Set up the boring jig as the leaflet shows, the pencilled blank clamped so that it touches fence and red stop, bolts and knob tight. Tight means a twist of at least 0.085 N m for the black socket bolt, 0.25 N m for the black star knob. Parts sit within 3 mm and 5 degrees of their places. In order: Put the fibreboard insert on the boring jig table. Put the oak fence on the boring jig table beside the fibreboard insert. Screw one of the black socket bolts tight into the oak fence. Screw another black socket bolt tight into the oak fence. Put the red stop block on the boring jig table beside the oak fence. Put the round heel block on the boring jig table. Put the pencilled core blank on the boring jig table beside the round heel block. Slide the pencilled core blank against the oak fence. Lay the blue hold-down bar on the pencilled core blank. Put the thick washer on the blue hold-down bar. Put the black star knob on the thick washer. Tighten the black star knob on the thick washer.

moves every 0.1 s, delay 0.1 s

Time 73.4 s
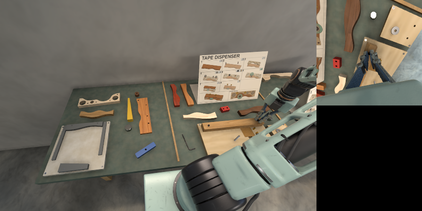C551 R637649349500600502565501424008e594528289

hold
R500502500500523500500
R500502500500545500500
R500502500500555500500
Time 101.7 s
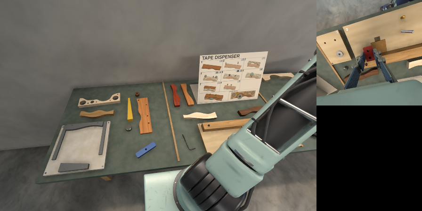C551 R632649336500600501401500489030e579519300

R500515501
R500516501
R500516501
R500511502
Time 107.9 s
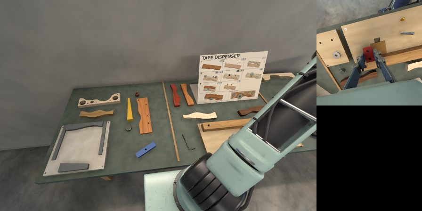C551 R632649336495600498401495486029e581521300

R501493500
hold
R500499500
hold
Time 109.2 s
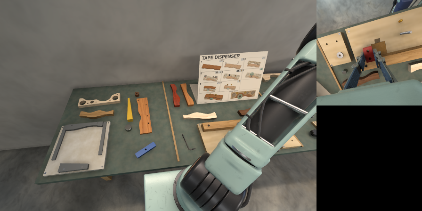C551 R632648336500599486401499488029e577522306

hold
hold
R500502500
R499503500
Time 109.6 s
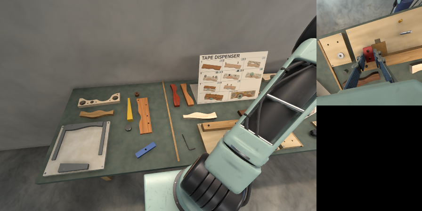C551 R632648336501599485401499489029e576523307

R499505500
R500507501
R500508501
R500507501
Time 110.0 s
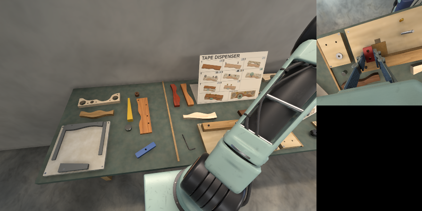C551 R632651336501599485401499489029e577524308

R500506501
R500506501
R500506500
R500507500
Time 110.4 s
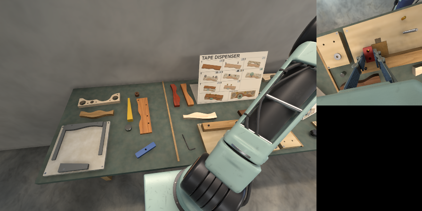C551 R632654337501599485401499489029e578525309

R500507500
R500506500
R500504500
R500502500
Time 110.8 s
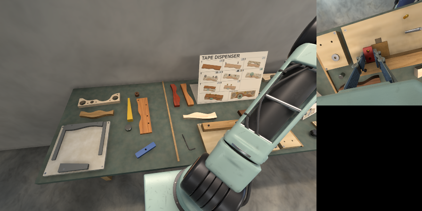C551 R632656337501599485401499489029e579527310

R500501500
hold
hold
R500501500500500500513
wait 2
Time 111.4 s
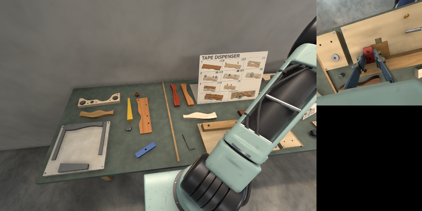C551 R632656337501599485401500489033e579527310

hold
R501497500
R500491500
R499481500500499500500
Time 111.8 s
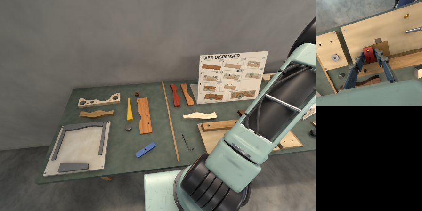C551 R632655337501599485401499489042e578526309

R497469501500498500500
R486466506500493501508
R469471513500485503500
R456481519500479504500
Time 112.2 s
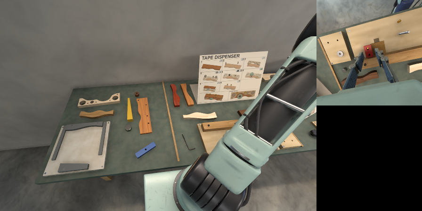C551 R628643339501599486402499481047e571518305

R451490521501476504500
R449497522501475504500
R448499522501474504500
R449500522501474504500
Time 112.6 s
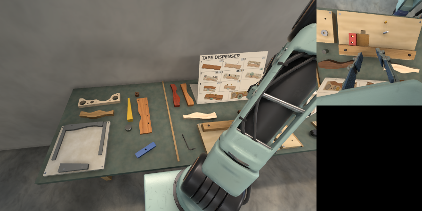C551 R606639348501599487415494447050e562512304

R449500522501474504500
R448500522501474503500
R449500523501475503500
R449500522501475504500
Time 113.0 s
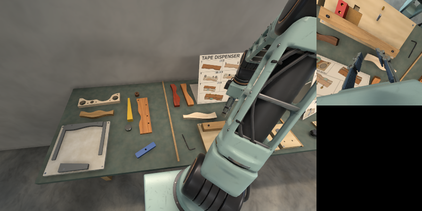C551 R584639357502599489442492419050e556510305

R449501522501474504500
R449500522501475503500
R449500522501475503500
R449500522501474503500
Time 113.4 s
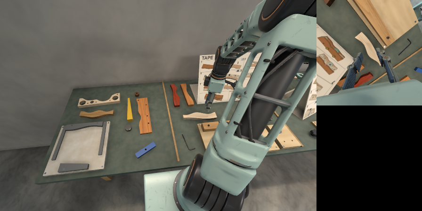C551 R561639367501600491478491403050e551511308

R450500522502474502500
R449500522502475502500
R448500523501475502500
R449500523501474502500
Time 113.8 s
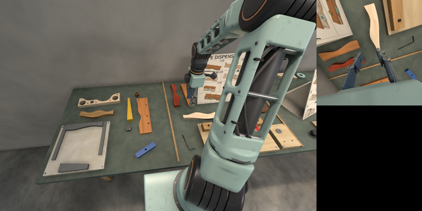C551 R539639376501600493517493402050e546514314

R450501522501474502500
R449500522502475503500
R448500522502475502500
R448500522502474502500
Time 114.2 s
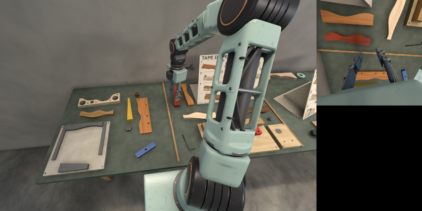C551 R517639386501600495553495415050e540519322

R449500522501474502500
R450500522501475501500
R449500522502475501500
R449501522502475501500
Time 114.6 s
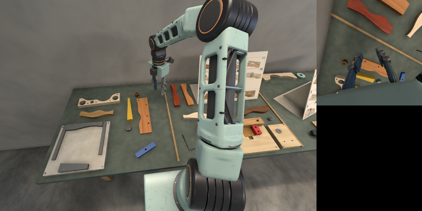C551 R495639395501600496581497442050e532528332

R449501522502474501500
R451505521502475501500
R452510521502476501500
R461518517502481501500
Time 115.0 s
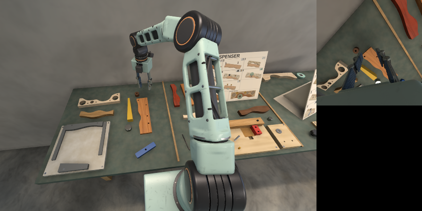C551 R473640405501600498597499477050e520541340

R474525511501487501500
R487525506501493501500
R496519503
R499510501
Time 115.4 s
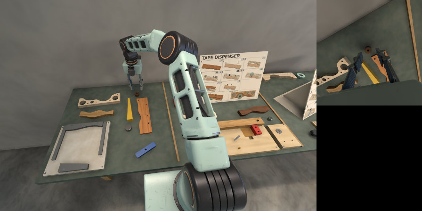C551 R463650409500600499600500494050e514551344

R500503500
hold
hold
R500500500
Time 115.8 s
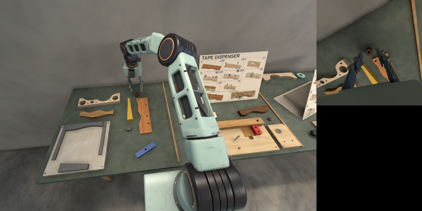C551 R463652409500600500600500494050e514551344

R499502500500500500494
R499505499
R499510498
R498514497
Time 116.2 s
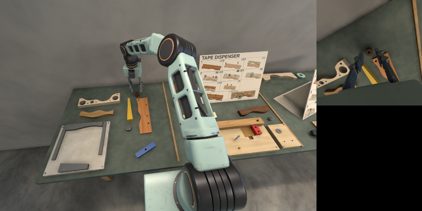C551 R463654408500600500600500494044e514552344

R498516497
R499514499
R500511500
R500507500
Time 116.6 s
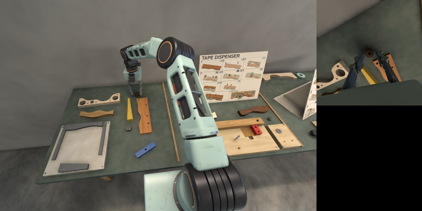C551 R462660408500600500600500494044e513555345

hold
R501501500
hold
hold
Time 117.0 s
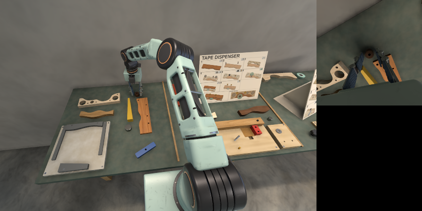C551 R462661408500600500600500494044e513555345

hold
R500500500500500500471
hold
hold
hold
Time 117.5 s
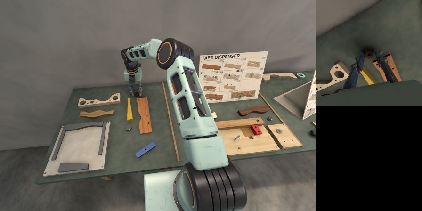C551 R462661408500600500600500494029e513555345

hold
hold
R500497500
R500491500
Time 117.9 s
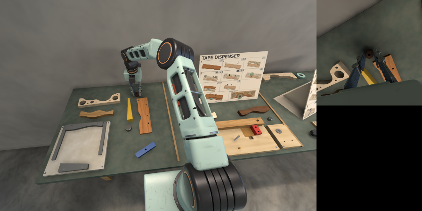C551 R462660408500600500600500494029e513555345

R501480499500501500500
R503469498500502500500
R509461493500507500500
R519459486500514500500
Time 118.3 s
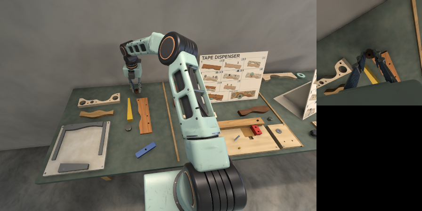C551 R464648406500600500599500489029e516546342

R530465479500522500500
R539476473499528500500
R544488470499531500500
R545496469499532500500
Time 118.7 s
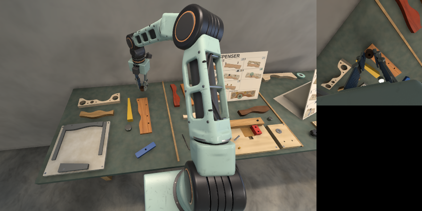C551 R479637396500600501588501452029e526528331

R546499467499533500500
R545500468499533500500
R546500468499533500500
R546500468499533500500
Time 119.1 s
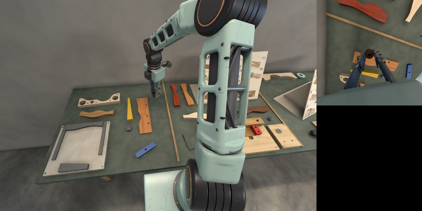C551 R499637382499600501554501416029e533515318

R546500468499533500500
R546501468499533499500
R546500468499533499500
R545500469499533500500
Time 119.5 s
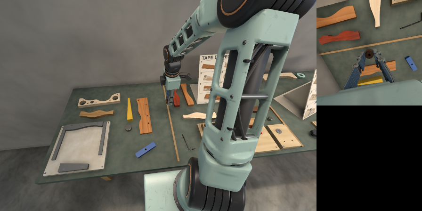C551 R519637368500600501507501400029e537507305

R545500469499533500500
R545500468499532500500
R545500468499532500500
R545500468500533499500
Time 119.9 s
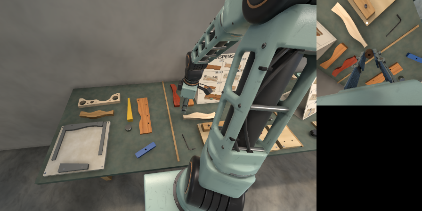C551 R539637355499600501458500409029e539502294

R545500468500533499500
R545500469499532500500
R546500468499533500500
R546500469499533500500
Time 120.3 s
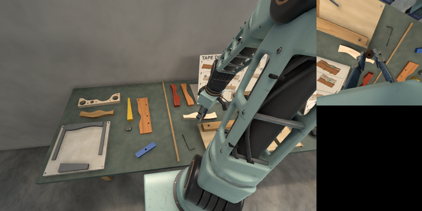C551 R559637341499600501420500441029e541500286

R546500468499533499500
R546500468499533499500
R546501469500533499500
R544501469500532499500
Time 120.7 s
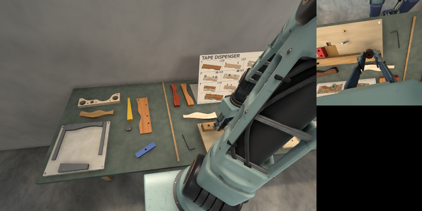C551 R579637327500600501401500487029e545499282

R543504469499531500500
R542508471499530500500
R537514476499526500500
R526520483500518499500
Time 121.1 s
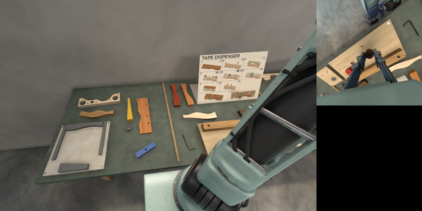C551 R597641315499600501405499531029e552501284

R515522490500511499500
R506518496
R501510500
hold
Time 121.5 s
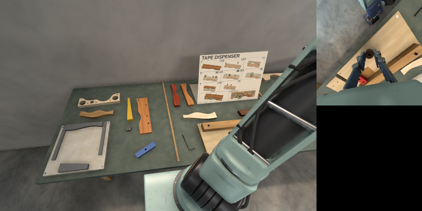C551 R601648312499600501408499540029e559504288

hold
R500500500
hold
R500501500
R500502500
R501503499
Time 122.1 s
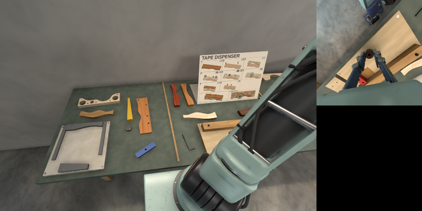C551 R601648312500600501408499540029e559504289

R501505499500501499500
R500507499
R500508499
R500508500
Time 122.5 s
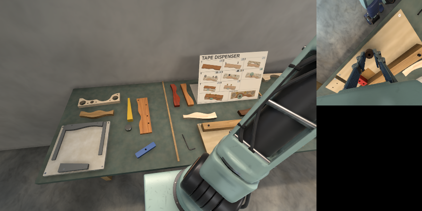C551 R601651312500600501409500541029e561506290

R500509500
R500508500
R500505500
R500502500
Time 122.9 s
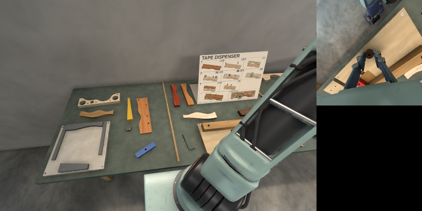C551 R601654312501600501409500541029e563507292

hold
hold
R500501500500500500513
hold
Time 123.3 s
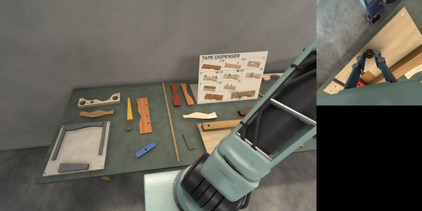C551 R601654312501600501409500541031e563507292

hold
hold
R499497500
R499491500
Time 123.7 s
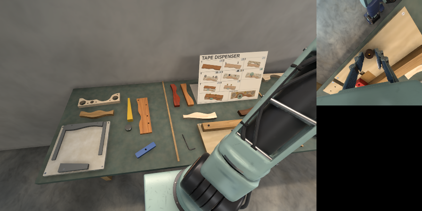C551 R601654312501600501409500541042e563507291

R500480500
R500467500500499500500
R495461509500494500488
R487462525501485500500
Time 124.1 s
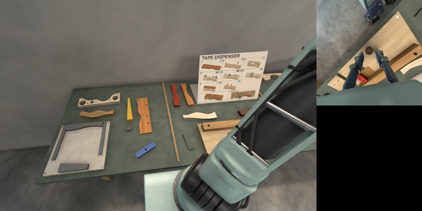C551 R600642313501600501407500537041e554502285

R481467537502478500500
R477471543503474500500
R476474544504473500500
R476475545504472499500
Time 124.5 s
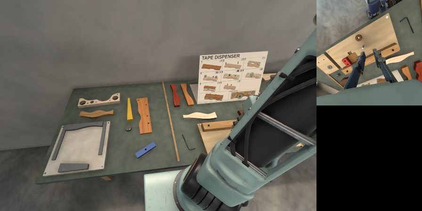C551 R591628330500600506400500501030e545499280

R476476546504472499500
R476476545504473499500
R476476545504473498500
R476476546505473497500
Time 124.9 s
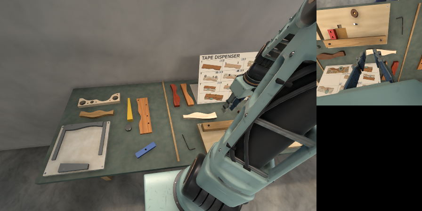C551 R580618350500599511408504461030e542498281

R476477545504473497500
R475476545504473497500
R476476545505473497500
R476476545505473496500
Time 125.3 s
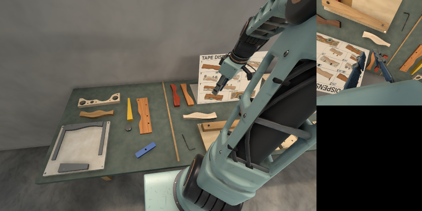C551 R569607370499599516432512428030e541499285

R476476546504473496500
R476477545504474495500
R475476546505473495500
R476476545505473495500
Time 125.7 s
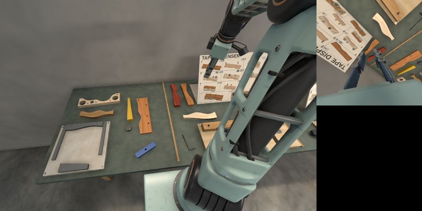C551 R559597390499598522467520408030e542502292

R478477542505475495500
R480479539504478495500
R484484530504482495500
R490490520503488497500
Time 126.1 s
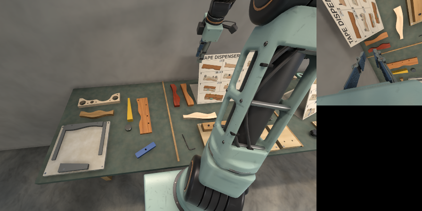C551 R550588406498597526501526403030e543505301

R494494511502494499500
hold
hold
hold
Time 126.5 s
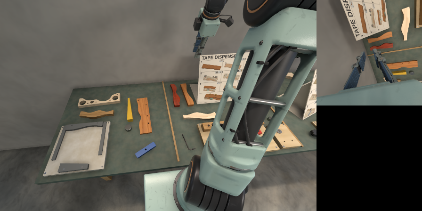C551 R548587409498596527507527404030e543506303

R501500499500500500500
R500500500
B500497500
B500495500
B500493500
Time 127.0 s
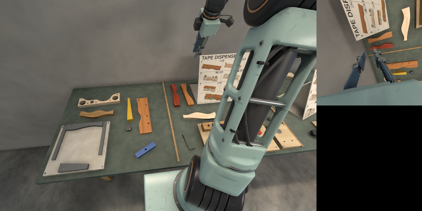C551 R548586409498596527507527404030e544506303

B500491500
B500489500
B500487500
B500486500
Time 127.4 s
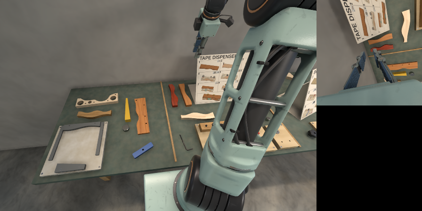C551 R548587409498596527507527404030e544506303

B500483500
B500482500
B500480500
B500478500
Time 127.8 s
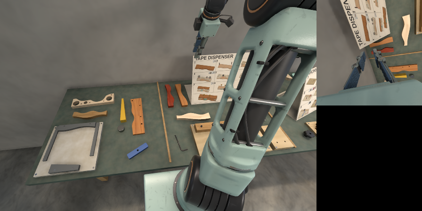C551 R548587409498596527507527404030e544506303

B500476500
B500475500
B500473500
B500472500
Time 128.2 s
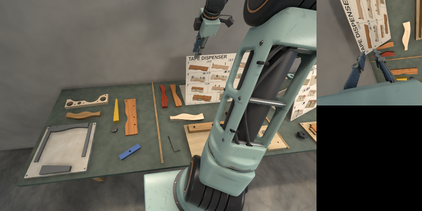C551 R548587409498596527507527404030e544506303

B500470500
B500469500
B500468500
B500467500
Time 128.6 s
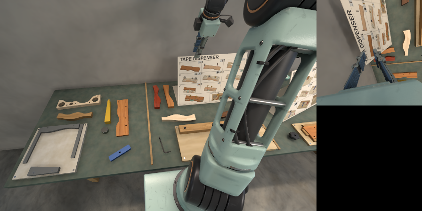C551 R548587409498596527507527404030e545506303

B500465500
B500464500
B499464500
B499462500
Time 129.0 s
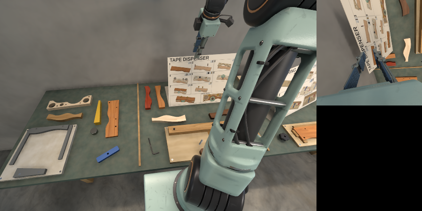C551 R548587409498596527507527404030e545506303

B500462500
B500461500
B500460500
B500460500
